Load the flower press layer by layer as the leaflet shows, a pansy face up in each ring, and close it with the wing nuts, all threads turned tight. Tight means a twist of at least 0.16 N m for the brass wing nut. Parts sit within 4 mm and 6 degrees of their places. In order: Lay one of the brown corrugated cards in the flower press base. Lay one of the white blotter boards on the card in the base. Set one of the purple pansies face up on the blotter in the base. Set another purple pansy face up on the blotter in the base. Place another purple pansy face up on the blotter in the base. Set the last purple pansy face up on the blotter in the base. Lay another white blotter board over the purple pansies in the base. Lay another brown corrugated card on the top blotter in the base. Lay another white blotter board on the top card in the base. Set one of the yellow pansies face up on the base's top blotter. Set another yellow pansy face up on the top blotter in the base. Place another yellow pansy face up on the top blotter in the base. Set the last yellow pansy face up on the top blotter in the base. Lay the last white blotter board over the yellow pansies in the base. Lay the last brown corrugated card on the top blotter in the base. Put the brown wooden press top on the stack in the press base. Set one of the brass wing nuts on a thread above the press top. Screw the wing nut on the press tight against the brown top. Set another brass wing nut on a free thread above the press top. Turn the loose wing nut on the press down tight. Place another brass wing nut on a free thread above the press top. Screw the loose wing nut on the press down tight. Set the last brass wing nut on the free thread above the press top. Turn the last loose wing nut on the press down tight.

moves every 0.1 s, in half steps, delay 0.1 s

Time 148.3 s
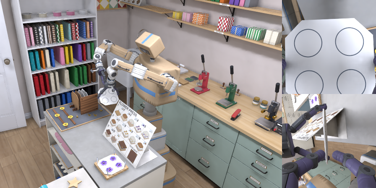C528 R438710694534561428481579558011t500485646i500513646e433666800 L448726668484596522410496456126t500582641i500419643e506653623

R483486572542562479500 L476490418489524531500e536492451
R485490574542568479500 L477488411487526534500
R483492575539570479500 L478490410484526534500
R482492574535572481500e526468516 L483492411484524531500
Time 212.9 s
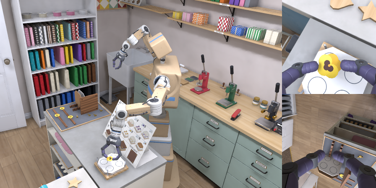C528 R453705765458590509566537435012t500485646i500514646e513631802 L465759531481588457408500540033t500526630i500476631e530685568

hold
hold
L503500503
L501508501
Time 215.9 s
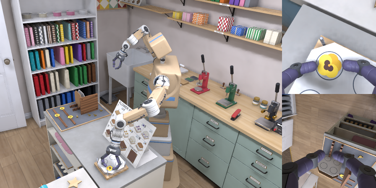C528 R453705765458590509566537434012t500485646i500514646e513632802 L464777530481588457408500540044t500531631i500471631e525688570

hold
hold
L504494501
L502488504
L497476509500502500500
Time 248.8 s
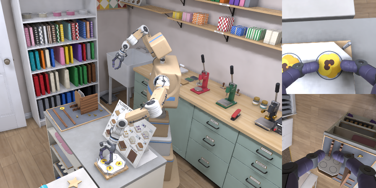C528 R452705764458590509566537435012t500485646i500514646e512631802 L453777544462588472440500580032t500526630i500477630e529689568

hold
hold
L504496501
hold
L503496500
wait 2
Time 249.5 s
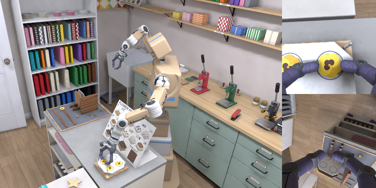C528 R452705764458590509566537435012t500485646i500514646e512631802 L454777544462588472440500580032t500526630i500477630e529689568

L502496504
L500496506
hold
hold
hold
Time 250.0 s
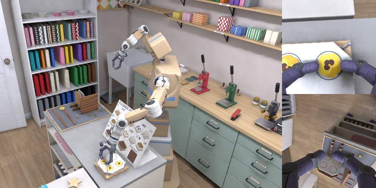C528 R452705764458590509566537435012t500485646i500514646e512631802 L453777544462588472440500580032t500526630i500477630e528689568

Lt500499500i500502500
Lt500501500i500501500
Lt500502500i500498500
Lt500505500i500495500
Lt500507501i500491501
hold
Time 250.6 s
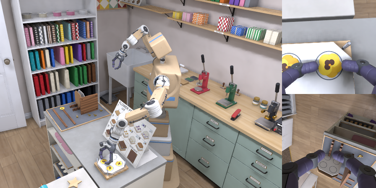C528 R452705764458590509566537435012t500485646i500514646e512631802 L453777544462588472440500580040t500530631i500473631e528689568

Lt500503500
hold
hold
L503494503i500499500
L500488506500502500500
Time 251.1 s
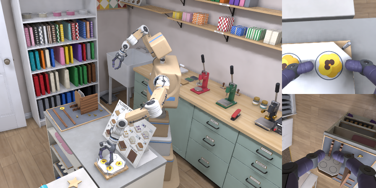C528 R452705764458590509566537435012t500485646i500514646e512631802 L453777544462588472440500580048t500533631i500468631e528689568

L495478511500504500500
L485470527500510500500
L473466549499516499500
L456468572500524497500
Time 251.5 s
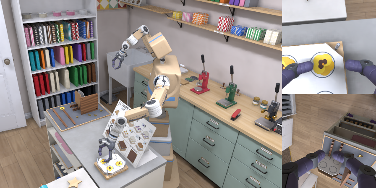C528 R452705764458590509566537435012t500485646i500514646e512631802 L451773548461588474444500583048t500533631i500468631e529688568

L443474592501532499500
L434480603500538500500
L432482609500540500500
L436484602500536500500
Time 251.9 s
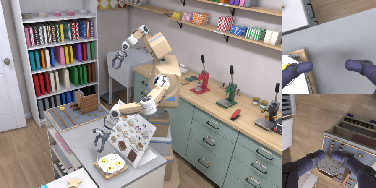C528 R452705764458590509566537435012t500485646i500514646e512631802 L436768570456589486469500595048t500533631i500468631e517685572

L444484590500532503500
L458486570500526503500
L476490546501516501500
L488494524501508501500
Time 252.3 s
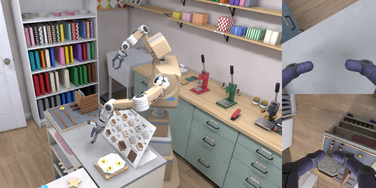C528 R452705764458590509566537435012t500485646i500514646e512631802 L427766585454588493487501599048t500533631i500468631e510684576

hold
L502496504
hold
hold
B502498496
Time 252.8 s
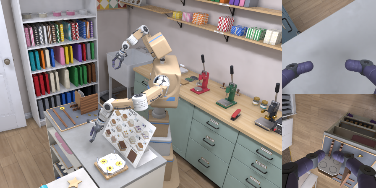C528 R452705764458590509566537435012t500485646i500514646e512631802 L426766587453588495489500599048t500533631i500468631e508684577

B509492482
R502498504 B518483464
B525475450
B529471441
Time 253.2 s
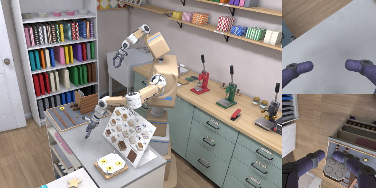C528 R452705776459590512561537430012t500485646i500514646e513631808 L413766601453588499496499600048t500533631i500468631e497684584

B530470440
L507494496 B527473445
B521480459
B512489477
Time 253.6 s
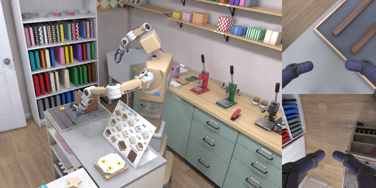C528 R453705808462591519548537420012t500485646i500514646e521631829 L384766643454588506513500599048t500533631i500468631e462684612

B507495487
B510497485
B519494473
B528491461
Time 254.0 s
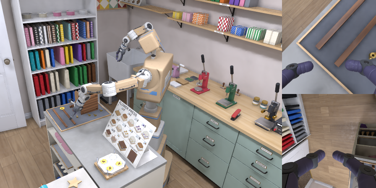C528 R455704814463590522544538418012t500485646i500514646e522631833 L376766653454588510519499598048t500533631i500468631e451684621

B534489451
B536489447
B534489449
B532490454
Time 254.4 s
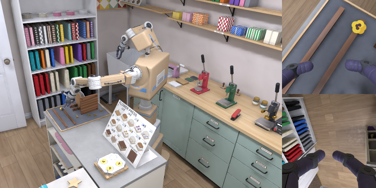C528 R454705835466591525533537413012t500485646i500514646e524632842 L356766685456588515532500595048t500533631i500468631e430684638

B525492464
B516495477
hold
hold
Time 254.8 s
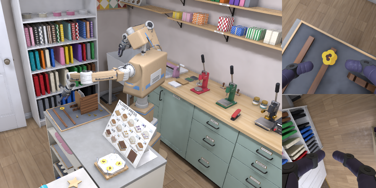C528 R457705847469591528525537410012t500485646i500514646e528631849 L345766707457588519540500592048t500533631i500468631e412684657

hold
hold
hold
hold
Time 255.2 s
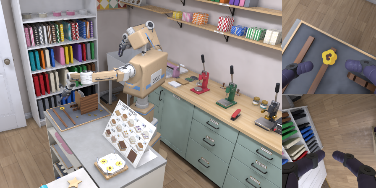C528 R457705847469590529525537410012t500485646i500514646e527631849 L345766707457588519540500592048t500533631i500468631e412684657

hold
hold
hold
hold
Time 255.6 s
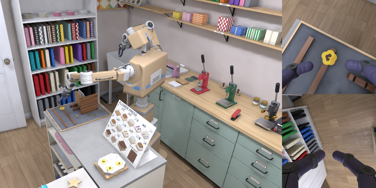C528 R457705846468590529525537411012t500485646i500514646e527631849 L345766706457588519540500592048t500533631i500468631e412684657

hold
hold
hold
L501502501
L501508501
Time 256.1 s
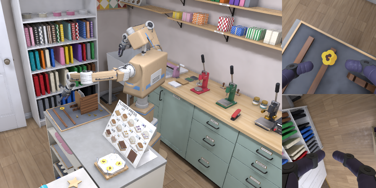C528 R457705847469590529525537410012t500485646i500514646e527631849 L345766706457588519540500592048t500533631i500468631e412684657

L500518503
L497526503
L496538502
L494544503
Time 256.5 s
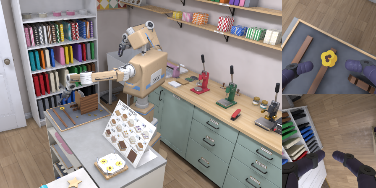C528 R457705846468590529525537410012t500485646i500514646e527631849 L344770707457588519540500592048t500533631i500468631e411686659

L494542503
L494540503
L497530503
L500522503
